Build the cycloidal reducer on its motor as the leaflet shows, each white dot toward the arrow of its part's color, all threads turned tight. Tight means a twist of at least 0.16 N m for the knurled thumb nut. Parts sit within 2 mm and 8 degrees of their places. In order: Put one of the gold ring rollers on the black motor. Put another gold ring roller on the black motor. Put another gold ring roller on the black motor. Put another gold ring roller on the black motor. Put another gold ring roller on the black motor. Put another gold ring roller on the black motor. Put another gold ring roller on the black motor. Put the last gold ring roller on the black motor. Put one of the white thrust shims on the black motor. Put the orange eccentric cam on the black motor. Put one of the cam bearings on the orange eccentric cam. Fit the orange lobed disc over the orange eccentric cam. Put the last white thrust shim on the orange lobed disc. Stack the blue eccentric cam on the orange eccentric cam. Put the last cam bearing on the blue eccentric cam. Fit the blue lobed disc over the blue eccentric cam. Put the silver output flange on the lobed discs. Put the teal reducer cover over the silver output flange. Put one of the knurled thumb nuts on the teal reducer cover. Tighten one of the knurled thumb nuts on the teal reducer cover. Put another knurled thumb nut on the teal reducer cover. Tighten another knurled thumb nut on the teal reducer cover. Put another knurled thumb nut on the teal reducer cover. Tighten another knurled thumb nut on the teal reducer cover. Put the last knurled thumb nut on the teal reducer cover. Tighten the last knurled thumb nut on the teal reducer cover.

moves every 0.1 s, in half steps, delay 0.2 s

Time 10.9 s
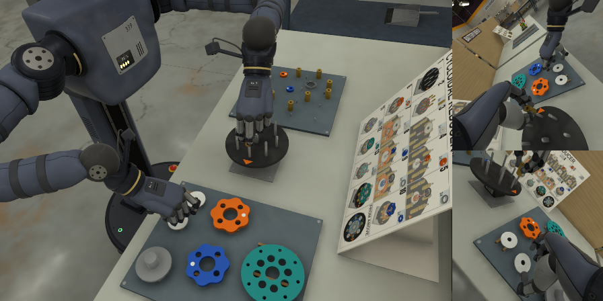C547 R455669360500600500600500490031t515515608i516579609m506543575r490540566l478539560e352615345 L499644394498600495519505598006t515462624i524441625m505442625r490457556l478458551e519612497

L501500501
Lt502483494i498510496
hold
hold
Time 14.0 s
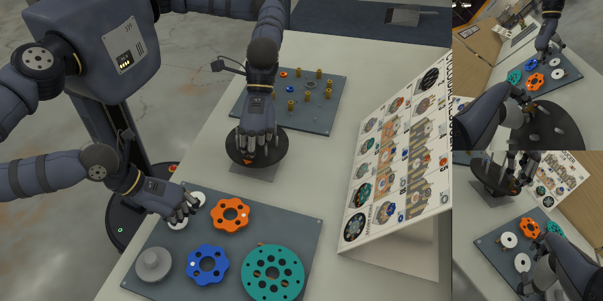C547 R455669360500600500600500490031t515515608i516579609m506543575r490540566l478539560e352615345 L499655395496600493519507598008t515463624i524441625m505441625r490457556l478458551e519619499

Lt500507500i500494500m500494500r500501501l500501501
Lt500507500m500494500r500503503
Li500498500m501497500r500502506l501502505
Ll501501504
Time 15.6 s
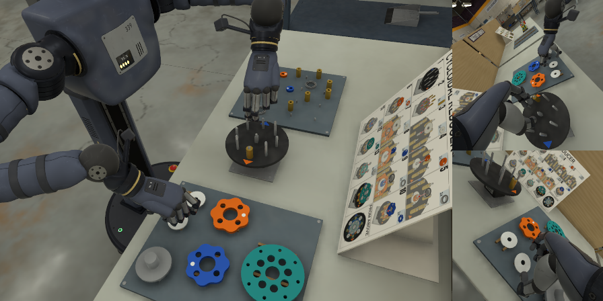C547 R455669361500600500600500490031t515515608i516579609m506543575r490540566l478539560e352615345 L505639415497600494518506598026t514473624i523433625m506432625r490460566l479461559e522612520

L524526599504500499500
L524534596
L526542595503500500500
L524546593504500499500
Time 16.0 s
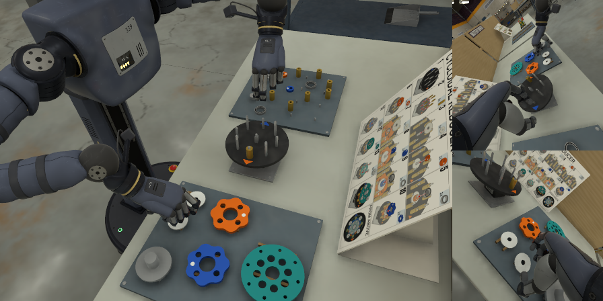C547 R455669360500600500600500490031t515515608i516579609m506543575r490540566l478539560e352615345 L510643437498600497518504598026t514473624i523433625m506432625r490460566l479461559e519614542

L522546591
L521544583504502499500e460500578
L520544571
L514542552501500499500
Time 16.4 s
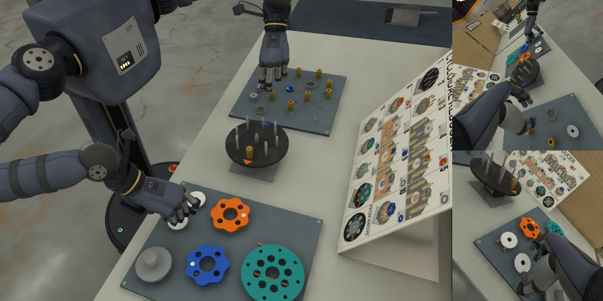C547 R455669360500600500600500490031t515515608i516579609m506543575r490540566l478539560e352615345 L516653457499600498518502598026t514473624i523433625m506432625r490460566l479461559e510616560

L508538527
L502530509501500499500
L501520501
L500508500
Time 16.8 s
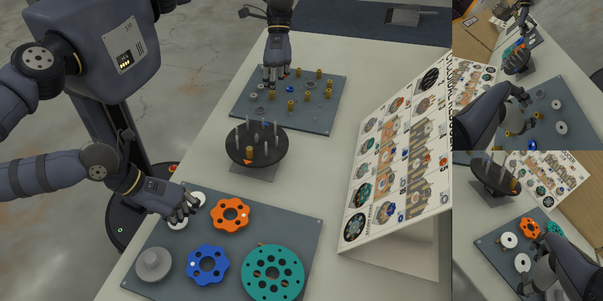C547 R455669361500600500600500490031t515515608i516579609m506543575r490540566l478539560e352615345 L518661466500600499518501598026t514473624i523433625m506432625r490460566l479461559e506617566

hold
hold
L500512500
L501524499
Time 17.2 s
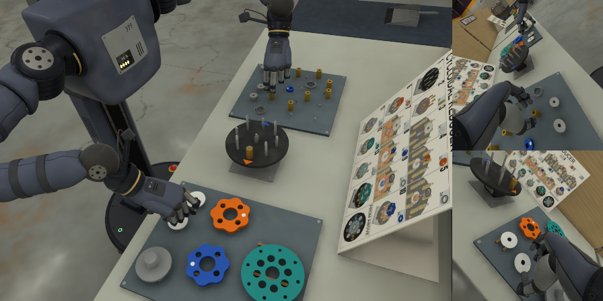C547 R455669361500600500600500490031t515515608i516579609m506543575r490540566l478539560e352615345 L518663466500600500518500598026t514473624i523433625m506432625r490460566l479461559e506618566

L501532499
L501530499
L501524499
L500518500
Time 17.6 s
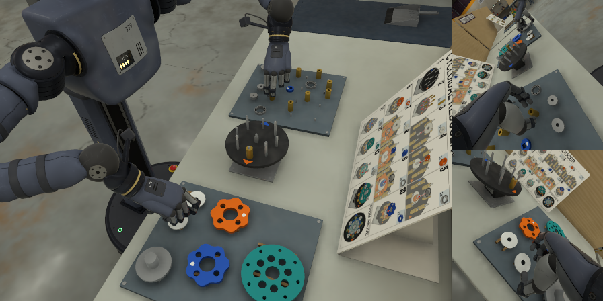C547 R455669360500600500600500490031t515515608i516579609m506543575r490540566l478539560e352615345 L519668466500600500519500598026t514473624i523433625m506432625r490460566l479461559e506619566

hold
hold
L500500500
Lt501495500i500505500m500505500
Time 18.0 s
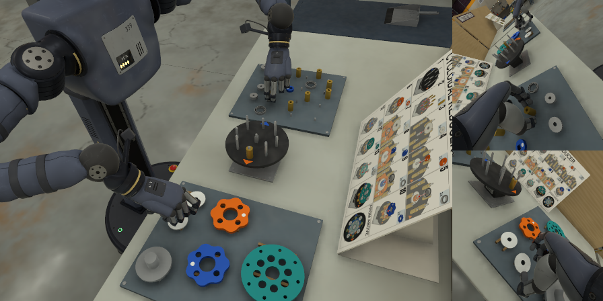C547 R455669360500600500600500490031t515515608i516579609m506543575r490540566l478539560e352615345 L519671466500600500519500598026t514473624i523433625m506432625r490460566l479461559e506620566

hold
Lt500495500i500505500m500505500
Lt500496500i500505500m500505500
Lt500496500i500505500m500505500
Lt500496500i500505500m500505500
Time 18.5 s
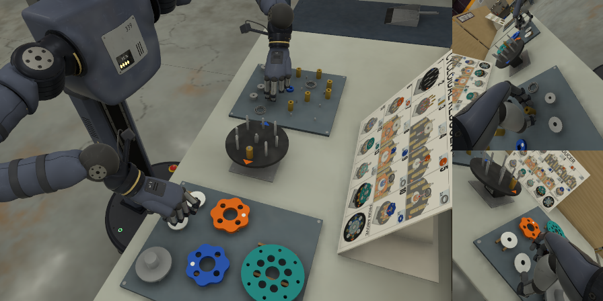C547 R455669360500600500600500490031t515515608i516579609m506543575r490540566l478539560e352615345 L519671466500600500518500598016t515468624i523438625m506438625r490460566l479461559e506620566

Lt500501500m500503500
Lt501493498i500503499m500503499r500500499
Lt502484495i499506498m499505497r500500497l500499498
Lt502478492i498508496m499508495l501500497
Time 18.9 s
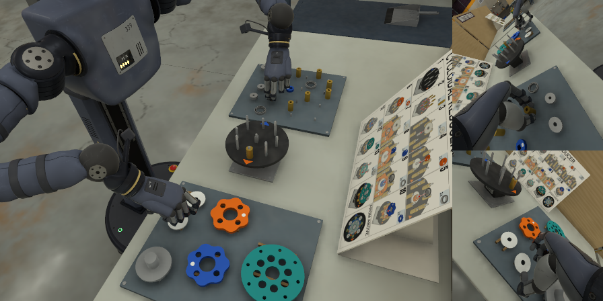C547 R455669360500600500600500490031t515515608i516579609m506543575r490540566l478539560e352615345 L519671466500600500519500598011t515468625i524442626m506442626r490460566l479461559e506620566

Lt501481493r500500497l501500497
Li498511496m500510496r500500497l501499498
Lr500500497l500500498
Lr500500497l500500498
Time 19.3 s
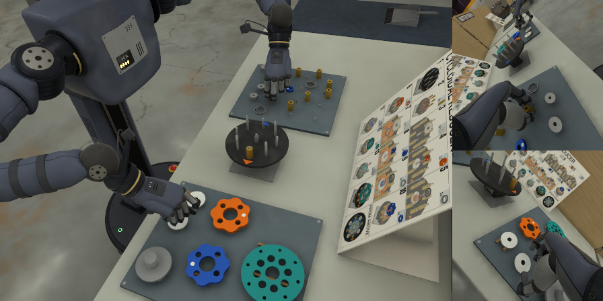C547 R455669360500600500600500490031t515515608i516579609m506543575r490540566l478539560e352615345 L519671466500600500519500598006t516463624i523442625m506442625r490460563l479461556e506620566

Li498510496r500500497l500500498
L500490500
L500470500r500499498l500499498
L500446497
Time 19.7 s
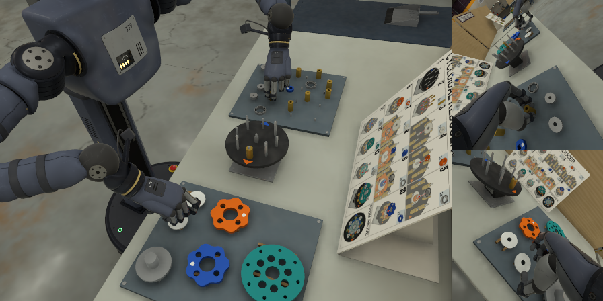C547 R455669360500600500600500490031t515515608i516579609m506543575r490540566l478539560e352615345 L519671466500600500519500598006t516464624i524443625m506443625r490460559l479460554e506620566

L499424493
L495418473t500482493r499499499l500499499
L491428441499500501500e536480447
L489442419e544486426
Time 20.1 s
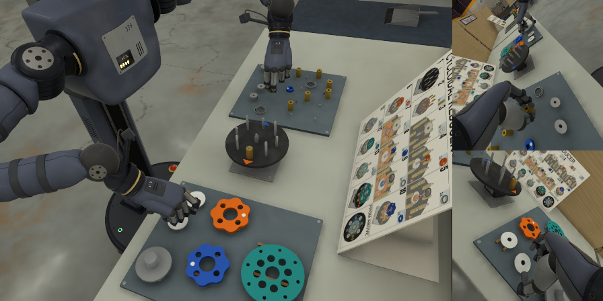C547 R455668361500600500600500490031t515515608i516579609m506543575r490540566l478539560e352615345 L519658465500600500518500598006t516464624i524443625m506443625r490459558l479460552e508617563

L488450409499500501500r500499499l500499499e543490413
L488454406e539488409
Re503498500 L486456406497500500500
L486460406497500500500
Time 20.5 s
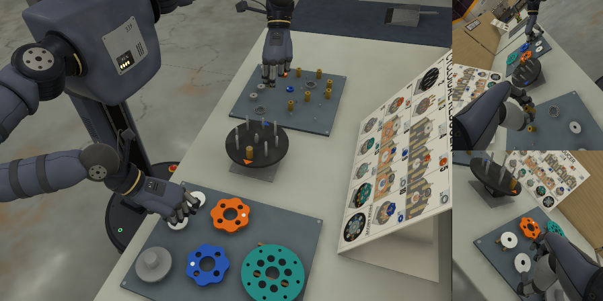C547 R455669360500600500600500490031t515515608i516579609m506543575r490540566l478539560e352615345 L516646447499600499519501598006t516464624i524443625m506443625r490458556l478458551e517614546

L487468402496500501500
L486480397
L486488397497500500500
L485492399
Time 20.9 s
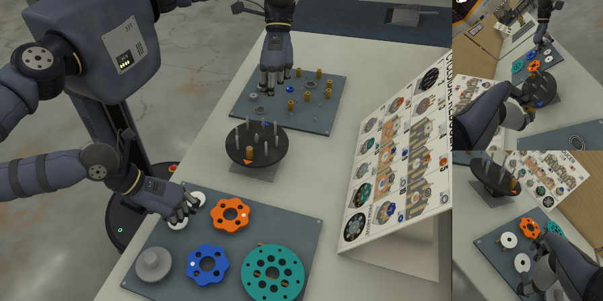C547 R455668360500600500600500490031t515515608i516579609m506543575r490540566l478539560e352615345 L513638426498600497519503598006t516464624i524443625m506443625r490458556l478458551e522611525

L486492400496500498500
L487496407494500500500
L489504421
L493514444e490498453
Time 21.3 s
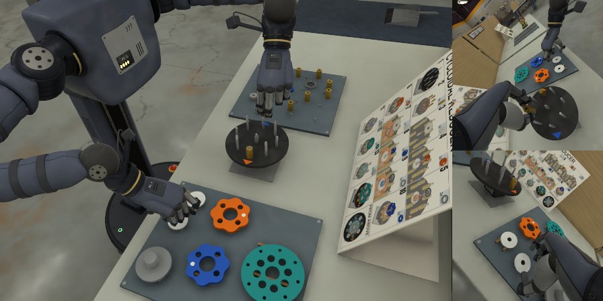C547 R455669360500600500600500490031t515515608i516579609m506543575r490540566l478539560e352615345 L510637402498600495519505598006t516464624i524443625m506443625r490458556l478458551e521610504

L497524473
L500522492497498500500
L500516500
hold
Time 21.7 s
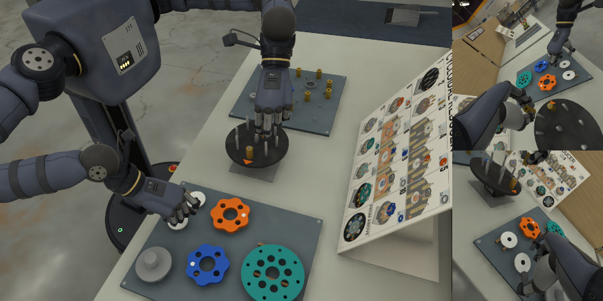C547 R455669360500600500600500490031t515515608i516579609m506543575r490540566l478539560e352615345 L509640394498600495519505598006t516464624i524443625m506443625r490458556l478458551e519611497

hold
L500500500
hold
hold
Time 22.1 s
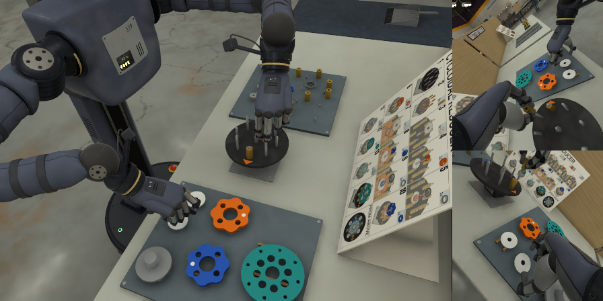C547 R455669360500600500600500490031t515515608i516579609m506543575r490540566l478539560e352615345 L509642394498600494518506598006t516464624i524443625m506443625r490458556l478458551e519611498

L500500503499500499500
L500502506496500498500
L498504507494500500500
L500508506
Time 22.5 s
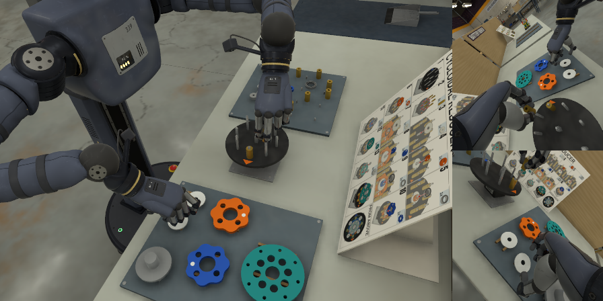C547 R455669360500600500600500490031t515515608i516579609m506543575r490540566l478539560e352615345 L509642394499600493518507598006t516464624i524443625m506443625r490458556l478458551e520612499

L501510501
L500512500
L499510499
L500512500
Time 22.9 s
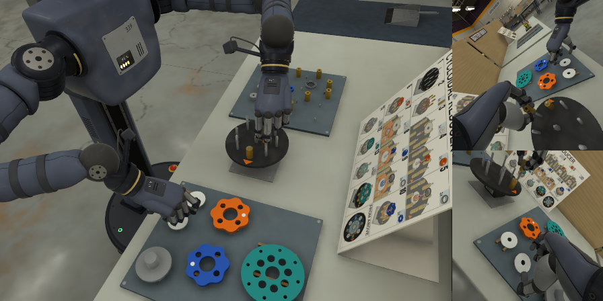C547 R455669360500600500600500490031t515515608i516579609m506543575r490540566l478539560e352615345 L509644395498600491518509598006t516464624i524443625m506443625r490458556l478458551e520614500

L500516500
L500520500
L500524500
L501500499
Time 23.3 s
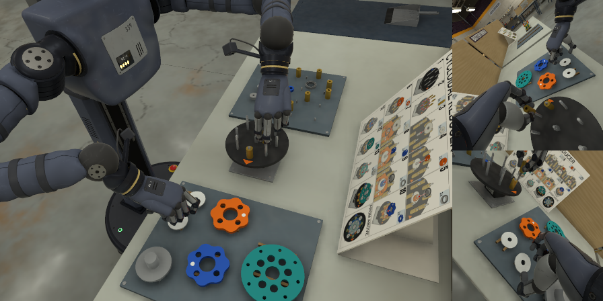C547 R455668361500600500600500490031t515515608i516579609m506543575r490540566l478539560e352615345 L509644395499599490518510598006t515464624i524444625m506443625r490458556l478458551e520614500

hold
L501500499500500500500
hold
hold
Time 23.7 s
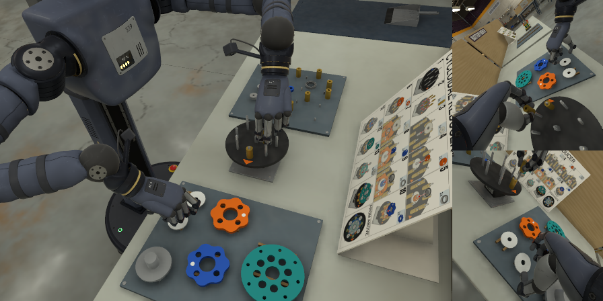C547 R455669360500600500600500490031t515515608i516579609m506543575r490540566l478539560e352615345 L509645394499600491518509598006t515464624i524444625m506443625r490458556l478458551e520614500

hold
L499492501
L499486501
L500486500
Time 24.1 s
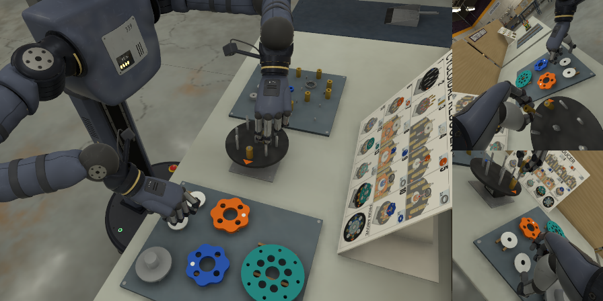C547 R455669360500600500600500490031t515515608i516579609m506543575r490540566l478539560e352615345 L509644395499600491518509598006t515464624i524444625m506443625r490458556l478458551e520614500

L500492500m499510495r500499500
L500496500
hold
hold
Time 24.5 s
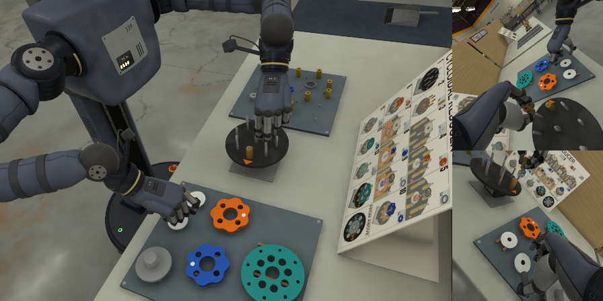C547 R455669360500600500600500490031t515515608i516579609m506543575r490540566l478539560e352615345 L509642395499600491518509598006t514464624i524444625m505443625r490457556l478458551e520613500

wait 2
L500498500504502504500
L503500497508502512500
L504502496508500512500
L503508497
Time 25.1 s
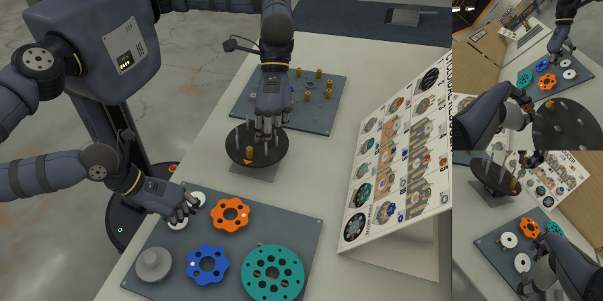C547 R455668361500600500600500490031t515515608i516579609m506543575r490540566l478539560e352615345 L509642395496600493519508598006t514464624i524444625m505443625r490457556l478458551e519613498

L501510501501500501500
L500512503
L500512503
L500512500
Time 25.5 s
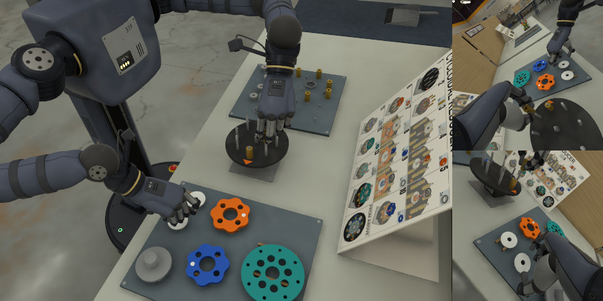C547 R455669360500600500600500490031t515515608i516579609m506543575r490540566l478539560e352615345 L509644394492600496518506598006t514464624i524444625m505443625r490457556l478458551e519614497

L500512500
L500512500
L501510501
L500510500
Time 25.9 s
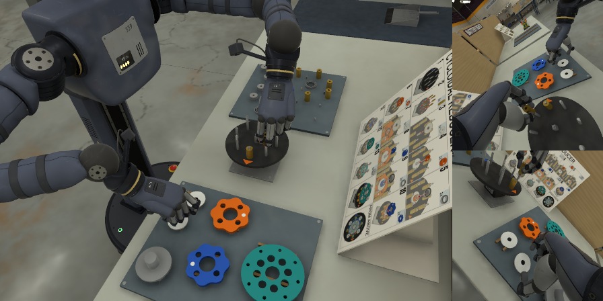C547 R455669360500600500600500490031t515515608i516579609m506543575r490540566l478539560e352615345 L509646394492600496518506598006t514464624i524444625m505443625r490457556l478458551e519616498

L500512500
L499512501
L500512503
L501510501
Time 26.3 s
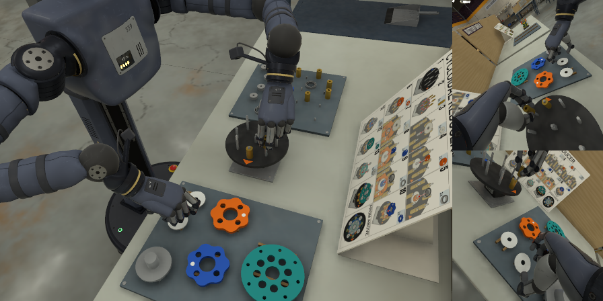C547 R455669360500600500600500490031t515515608i516579609m506543575r490540566l478539560e352615345 L509649394492600496518506598006t514464624i524444625m505443625r490457556l478458551e519617498

L500512500t502483494m500511494
L500512500
L500510500
L501510501
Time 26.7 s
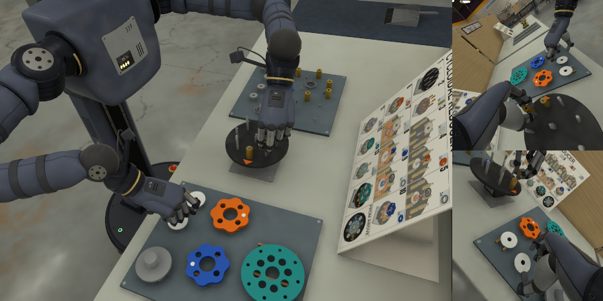C547 R455669360500600500600500490031t515515608i516579609m506543575r490540566l478539560e352615345 L509651394492600496518506598006t515464624i524444625m505443625r490457556l478458551e519618498

L500512503
L500512503
L500512503
L501512501
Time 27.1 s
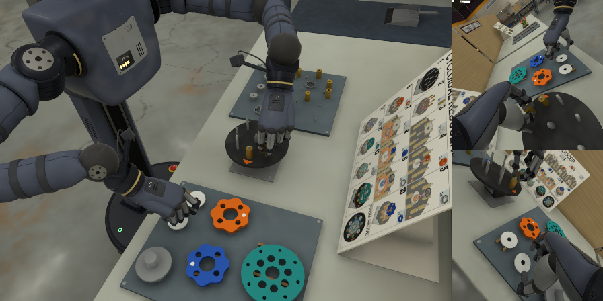C547 R455669360500600500600500490031t515515608i516579609m506543575r490540566l478539560e352615345 L509654394492600495518506598006t515464624i524444625m505443625r490457556l478458551e519620498

L500512500
L499508501
hold
hold
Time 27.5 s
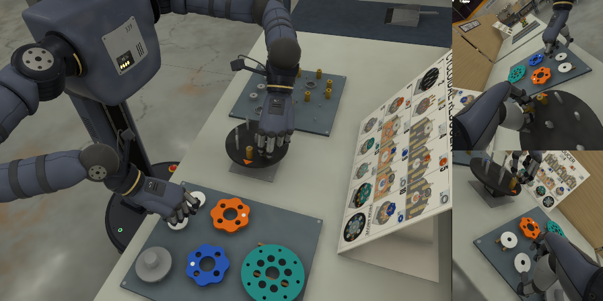C547 R455669360500600500600500490031t515515608i516579609m506543575r490540566l478539560e352615345 L509656394492600496518506598006t515464624i524444625m505443625r490457556l478458551e519621498

Lt500491497i499505498m500505497
Lt500499500i500500501m500501500
Lt500502500i500499500m500499500
Lt500503500i500498500m500497500
L500502500t500504499i500496499m500497499
Lt500505500i500494500m500494500r500501502l500501501
Li499494500m500494500r500500504l501503503
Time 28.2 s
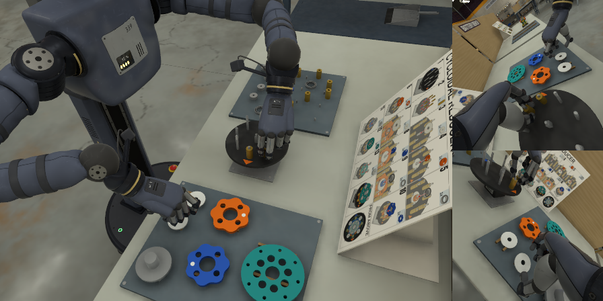C547 R455669360500600500600500490031t515515608i516579609m506543575r490540566l478539560e352615345 L509656394492600496518506598011t515467624i524441625m505440625r490457556l478458551e519621498

Lt500503501m501496501r500501504l500502504
L500486500r500503504l501502504e501488499
L500462500r500502504l501501505e503474497
L503434503t500502500i500498500m500498500r500502503e504462499
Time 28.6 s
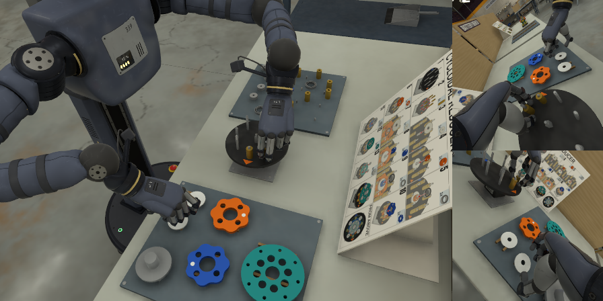C547 R455669360500600500600500490031t515515608i516579609m506543575r490540566l478539560e352615345 L509656394492600496518506598022t515471624i523435625m506434625r490458560l478460554e519620498

L504414507r500500502l500499503e504452499
L515422529501502499500r500500502l500500501e506464516
L533454564l500500501e511484552
L547488589501502499500r500500502e514498579
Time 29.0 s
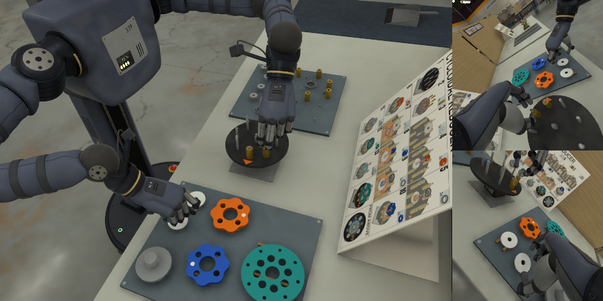C547 R455669360500600500600500490031t515515608i516579609m506543575r490540566l478539560e352615345 L510642395492600495518506598026t514473624i523433625m506433625r490460564l479461559e520612499

L551504599500504497500
L550510598503504497500
L548514593503504497500
L547524592503504497500
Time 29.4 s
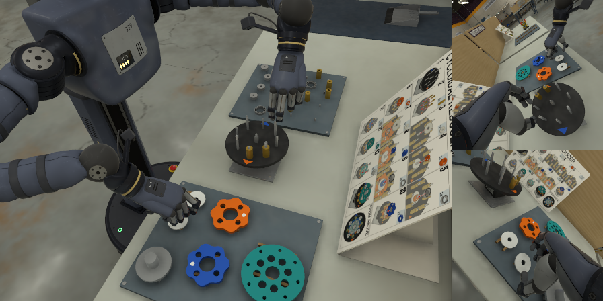C547 R455669361500600500600500490031t515515608i516579609m506543575r490540566l478539560e352615345 L520639414494600496521505598026t514473624i523433625m506432625r490460566l479461559e522613517

L547532592503504497500
L549538591e487516576
L547540589503504497500e484510573
L546540588
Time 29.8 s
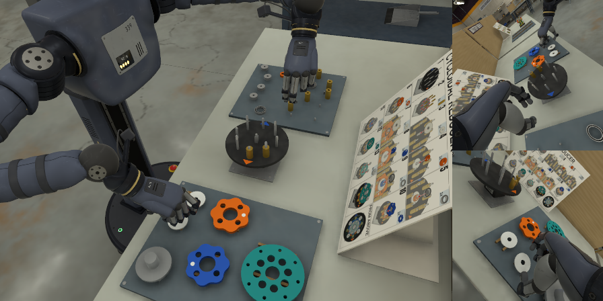C547 R455669360500600500600500490031t515515608i516579609m506543575r490540566l478539560e352615345 L530644434496600498523503597026t514473624i523433625m506432625r490460566l479461559e520617534

L545540586503504497500
L541540579
L536540567502502496500
L526538547
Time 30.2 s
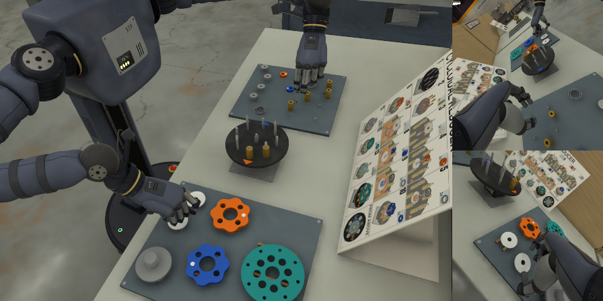C547 R455669360500600500600500490031t515515608i516579609m506543575r490540566l478539560e352615345 L540653453498600499526501597026t514473624i523433625m506432625r490460566l479461559e516620547

L513536523501502499500
L504530507
L501518501
L500506500
